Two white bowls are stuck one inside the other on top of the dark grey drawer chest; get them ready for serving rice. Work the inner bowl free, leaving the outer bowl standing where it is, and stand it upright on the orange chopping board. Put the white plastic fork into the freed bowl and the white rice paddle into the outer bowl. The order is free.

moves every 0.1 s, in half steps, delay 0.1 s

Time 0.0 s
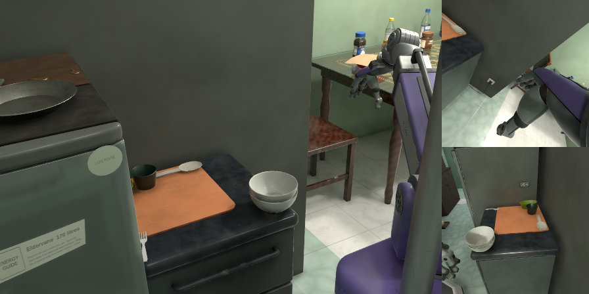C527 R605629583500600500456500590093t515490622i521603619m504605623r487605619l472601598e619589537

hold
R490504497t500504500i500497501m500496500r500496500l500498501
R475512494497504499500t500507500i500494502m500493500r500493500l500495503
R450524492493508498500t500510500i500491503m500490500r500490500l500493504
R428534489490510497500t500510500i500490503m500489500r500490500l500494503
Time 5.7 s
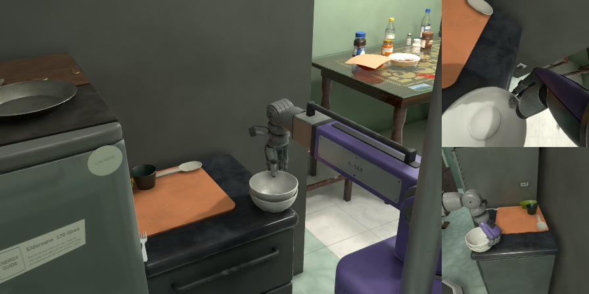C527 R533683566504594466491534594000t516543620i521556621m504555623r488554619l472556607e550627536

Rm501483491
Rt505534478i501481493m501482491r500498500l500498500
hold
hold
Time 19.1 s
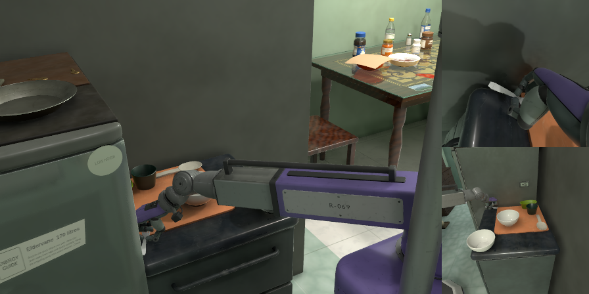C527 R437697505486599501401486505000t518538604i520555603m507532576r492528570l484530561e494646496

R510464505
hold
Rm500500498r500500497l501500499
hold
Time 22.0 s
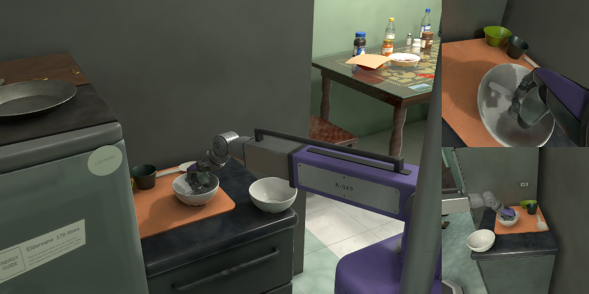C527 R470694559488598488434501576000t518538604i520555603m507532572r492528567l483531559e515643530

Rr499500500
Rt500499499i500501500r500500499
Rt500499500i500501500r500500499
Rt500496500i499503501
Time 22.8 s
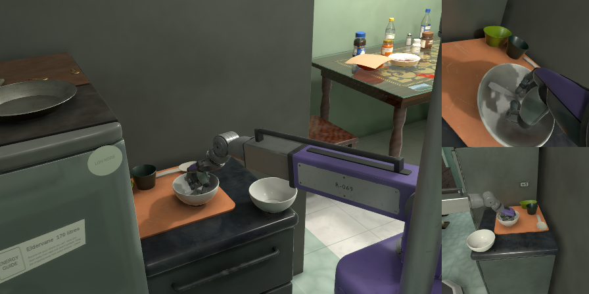C527 R470694559488598488434501575005t518529604i519565605m507534579r493528570l483530562e515643530

Rm500501503r499502505
Rm500501503r499501503l500501502
Rm500501503r500501502l500501504
Rl500501504
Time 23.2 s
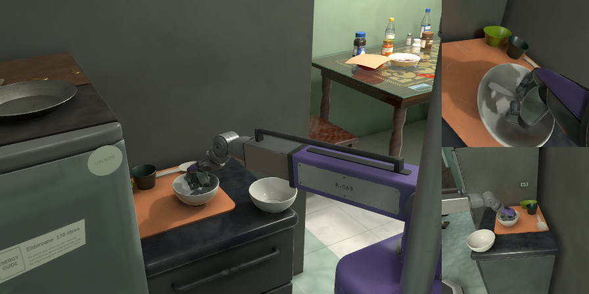C527 R470694559488598488434501575006t518530604i518566605m506535584r491531576l482531567e515643530

Rr500500501
hold
hold
R503480497
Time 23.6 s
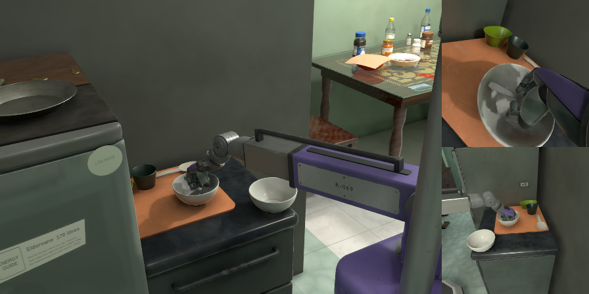C527 R470694559488598488434501575006t518530604i518566605m506536586r491531578l482532570e515643530

R505458496
R505432496
R499416504t499499500i499501500
R488426532502504499500
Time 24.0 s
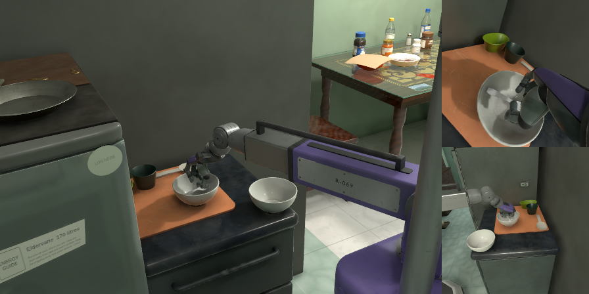C527 R470685559488598488434501576006t518530604i518566605m506536586r491531578l482532570e516637529

R473450563504510499500t500498500i499502500
R461480586504514501500
R458502596504514501500t500498500
R457516600504516501500t500498500i500502500
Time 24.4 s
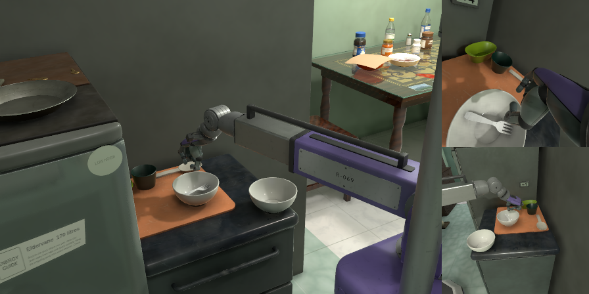C527 R463677575488599491441500581009t517528604i518568605m506536586r491531578l482532570e506628541

R456518603506516500500
R456518603507516502500t500498500i500503500
R457520600507516502500
R461526594506516500500t499497500i499503500
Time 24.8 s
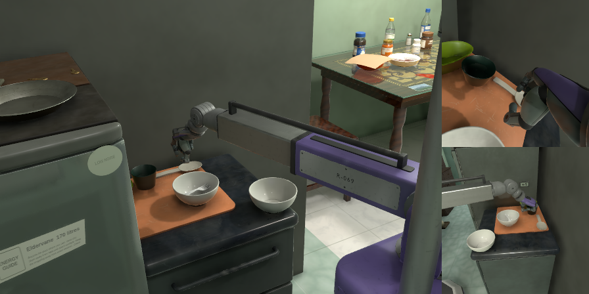C527 R454681593487599495449498586013t517525604i518570605m506536586r491531578l482532570e497631554

R466532582506514500500
R478536552504510501500t500499500
R491536522
R499524504
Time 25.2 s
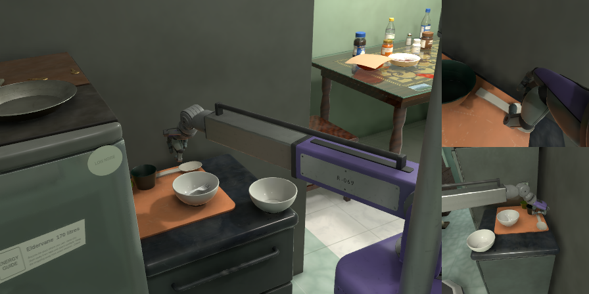C527 R448689608487599499456496590016t517523604i517573605m506536586r491531578l482532570e487639567

hold
R504498499
hold
hold
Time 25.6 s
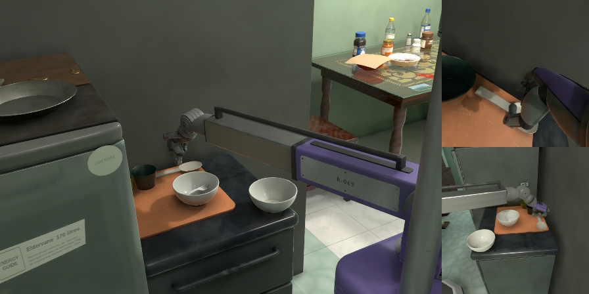C527 R448690608487599499456495590016t517523604i517573605m506536586r491531578l482532570e488640567

R502512499
R502528499
R502540499
R503542501
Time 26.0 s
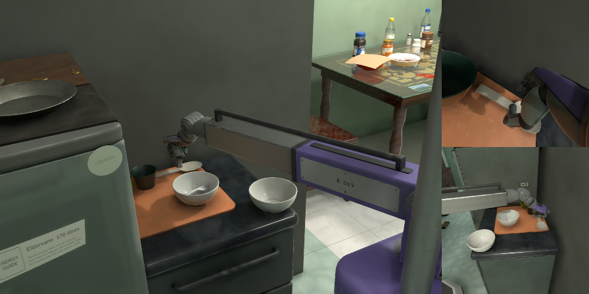C527 R448695608487599499456495590016t517523604i517573605m506536586r491531578l482532570e487645567

R503538501
R502532499
R502522499
R502514499
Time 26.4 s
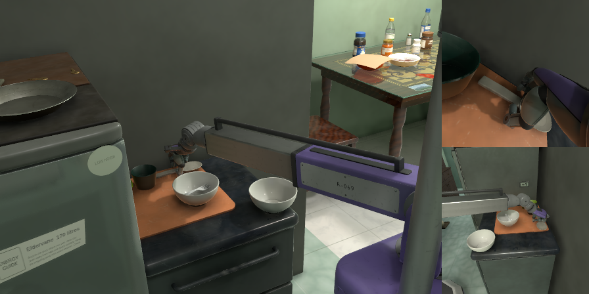C527 R448702608487599499456495590016t517523604i517573605m506536586r491531578l482532570e487651567

R504508499
Rt500501500i500499500
Rt500504501i500495500
Rt500504501
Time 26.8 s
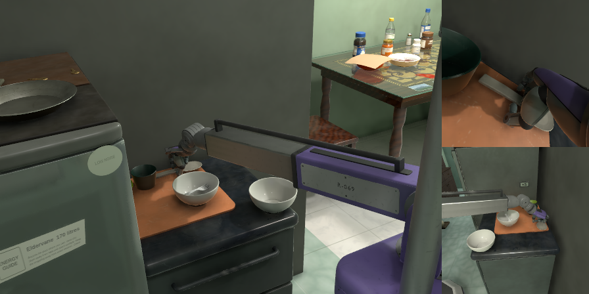C527 R448703608487599499456495590014t517525603i517571605m506536586r491531578l482532570e487652567

Rt500504501i501495500
Ri501495500
Ri501495500
Rt500502501i500495499
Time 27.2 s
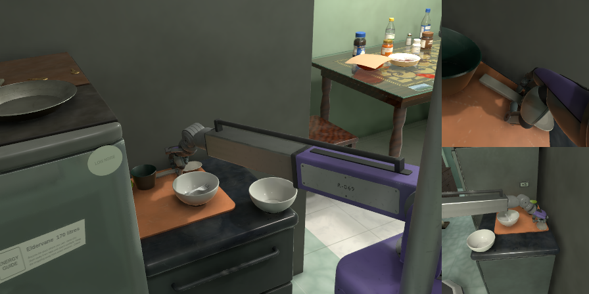C527 R448703608487599499456495590008t517528603i518565605m506536586r491531578l482532570e487652567

Rt500503501i500495499
Rt500500501i500499500
Rt500501500i500497498m500500499r500500498l501500500
Rt500503499i501495497m500498496r500499496l501500497
Rt500505499i501493497l502499496
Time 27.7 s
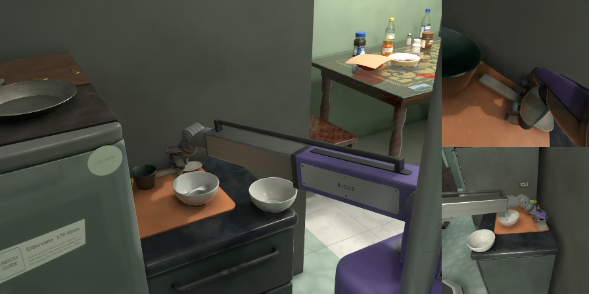C527 R448703608487599499456495590005t518529603i518563605m506536586r491532578l482532570e487652567

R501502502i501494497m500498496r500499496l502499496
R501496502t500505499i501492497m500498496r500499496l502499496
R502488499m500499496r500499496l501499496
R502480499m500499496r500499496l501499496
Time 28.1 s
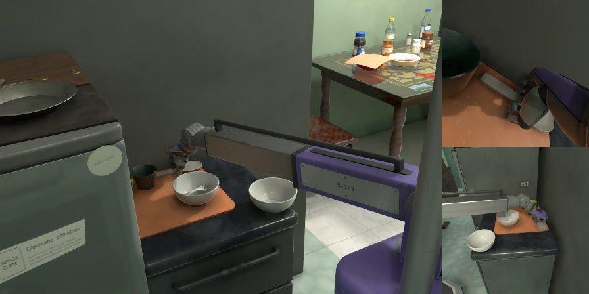C527 R448703608487599499456495590003t518530604i518563605m506533581r492530573l484531564e487651568

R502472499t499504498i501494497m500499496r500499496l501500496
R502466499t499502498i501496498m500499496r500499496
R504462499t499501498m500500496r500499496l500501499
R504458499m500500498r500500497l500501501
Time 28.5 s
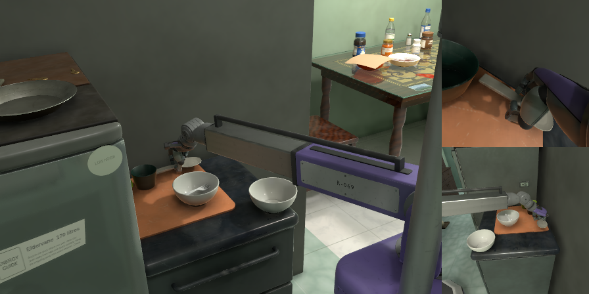C527 R448696608487599499456495590002t518531604i518563605m507532575r492529569l484530559e487646567

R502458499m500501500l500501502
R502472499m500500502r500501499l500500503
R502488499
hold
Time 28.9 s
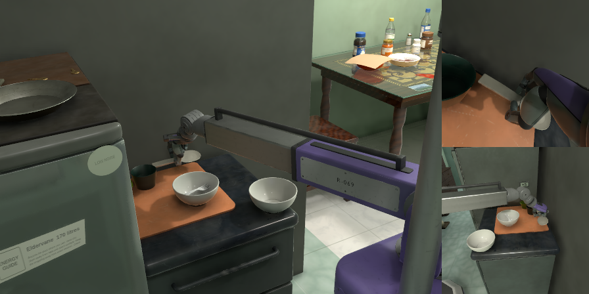C527 R448691608487599499456495590002t517530604i518562605m507533576r492529569l483531561e487641567

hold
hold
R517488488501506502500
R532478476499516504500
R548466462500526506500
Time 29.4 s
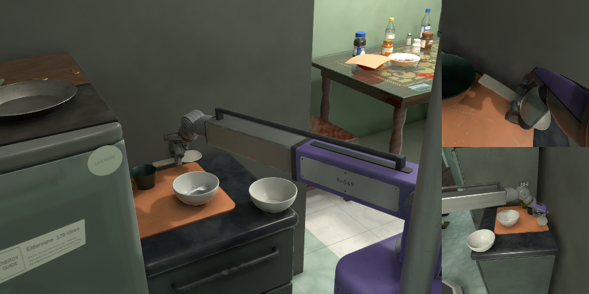C527 R449690607486599500459495591002t517530604i519562605m507533576r492530569l483531561e488641566

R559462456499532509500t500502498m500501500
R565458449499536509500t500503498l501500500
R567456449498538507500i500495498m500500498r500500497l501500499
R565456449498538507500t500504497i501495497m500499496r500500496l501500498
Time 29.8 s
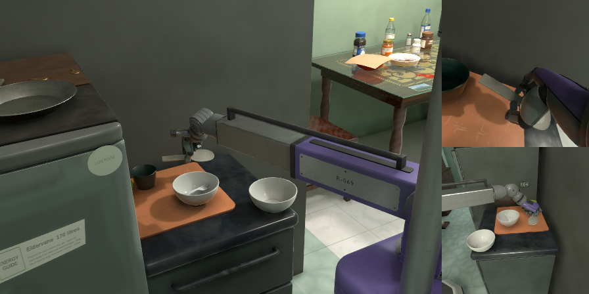C527 R461683598480598503481493598002t518530604i518563605m507533576r492530568l483530561e497636554

R567456449498538507500i501494497l501500498
R567456449499538509500t500505496i501493497m500500497r500500496l500501498
R565456449497538510500m500500498
R565456449496538508500m500500498
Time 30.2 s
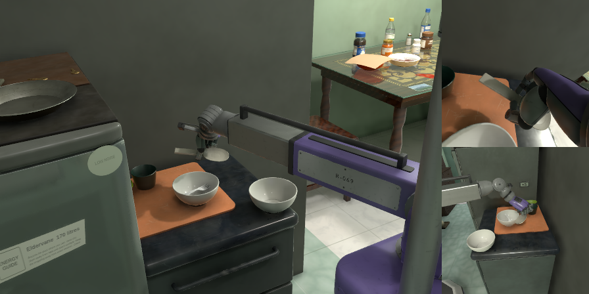C527 R475673587475596508512494599001t518531604i518562605m507533571r492529565l483531557e507627537

R565456449498538507500i501494497l501500500
R567456449498538507500
R567456449498538507500
R567462449498538507500
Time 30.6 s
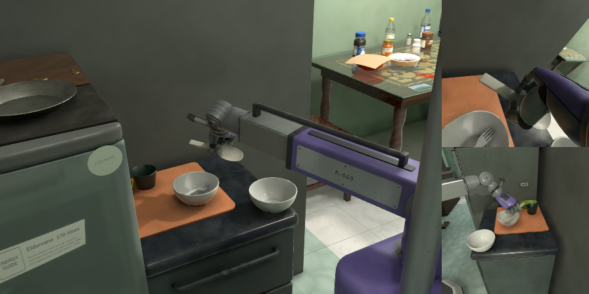C527 R487665578472595514535496594001t518531604i518563605m507532570r492529564l483531557e512622528

R567468451498536507500
R571480455499536509500
R574492459498538507500
R578510462500538506500
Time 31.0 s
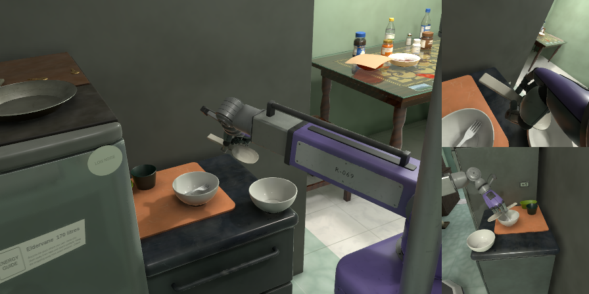C527 R502660567471593522561500580001t518531604i518563605m507532570r492529564l483531557e522617516

R579524465502538506500
R583540470503538508500
R582550473502536506500
R567560478501528504500
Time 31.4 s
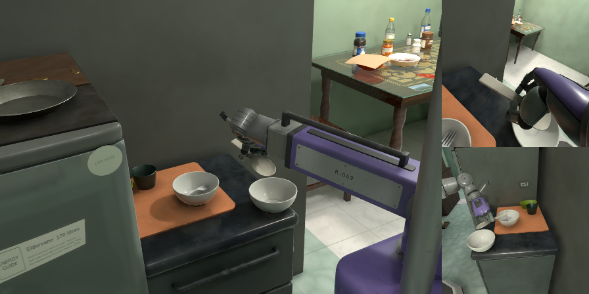C527 R516666562472591530577502564001t518531604i518563605m507532570r492529564l483531557e529622510

R548568485501520502500
R527570492501512502500
R511566496t499505495i501494498
R504558499
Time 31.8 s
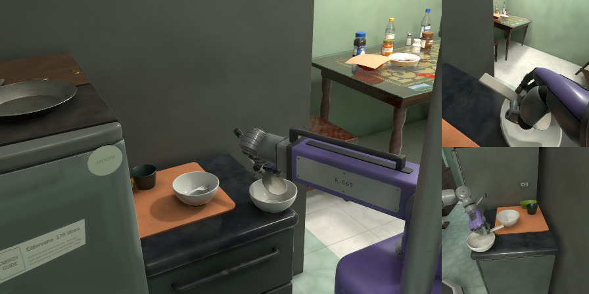C527 R525682559474590535584503553001t518531604i518563605m507532570r492529564l483531557e535636507

R502550499
R502538499
R502526499
R502512499
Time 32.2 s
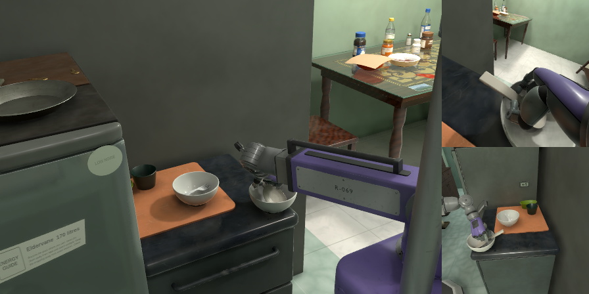C527 R525690559475590535584503553001t518532603i518564605m507532570r492529564l483531557e534642507

Rt500503499i501494498
Rt500501500i501497499
Rt500499501i500499500r500500501l500500501
Ri499500500r500500501l500500501
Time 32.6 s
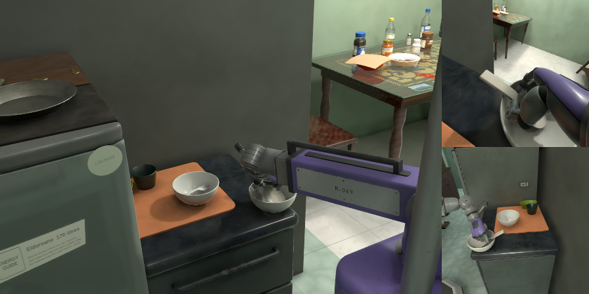C527 R525690559475590534584503553002t519532603i518565606m507532570r492529564l483531557e534642507

R501504502t499498501i499500500r500500499l501500500
Ri500501500r500500499l500500499
Rt500496500i500503500
R502498499t500496500
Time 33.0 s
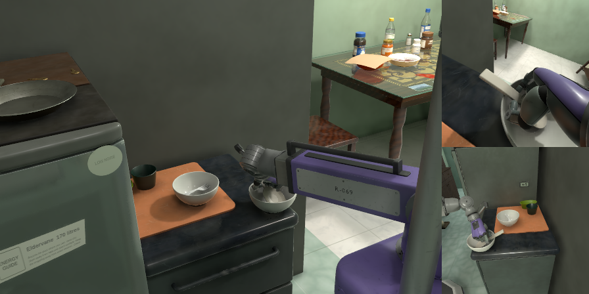C527 R525691559475590534584503553004t518530604i518566606m507532570r493529564l483531557e534643508

Rt500498500m500500502r500500501l500500502
Rm500501508r499500507l500500508
Ri500500499m500502509r499501506l501499508
Ri500499499m500502509r499500504l500500505
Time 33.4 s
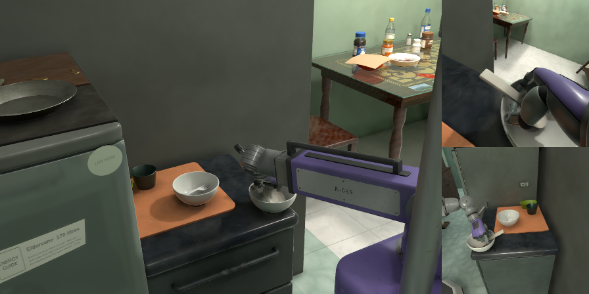C527 R525691559475590534584503553009t518527604i518569606m507533577r492530570l482530562e534643508

Rm500503508r500501503l501500505
Rm500502507r500501503
Rr500501503l501500504
Rr499501503
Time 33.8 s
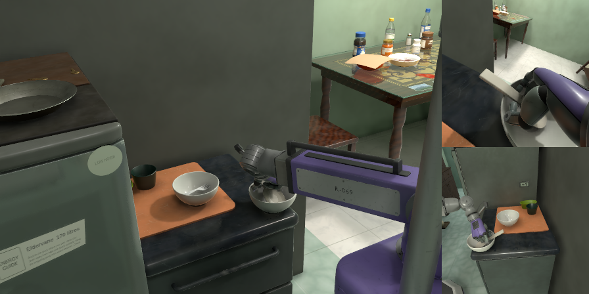C527 R525691559475590534584503553009t518527604i518568605m507536585r492531574l483530566e534643508

R502488499r499501503l500501502
R502470499
R502446499t500499500i500501500m499501501l500501501
R503422501r500500501l500501502
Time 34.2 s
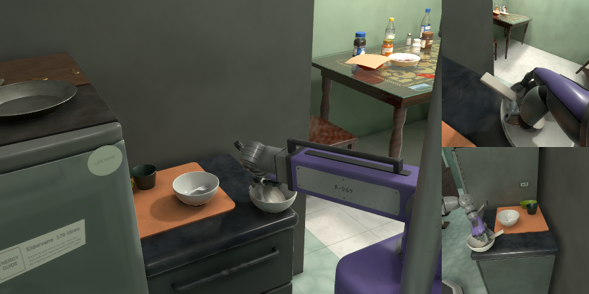C527 R525687559475590534584503553010t518527604i518568605m507536586r491532577l482531568e534641507

R503406501t499497500i499504500
R503400501t499494502i499506500
R502408499t499497501i499503500l500501501
R502430499t499496501i499504500
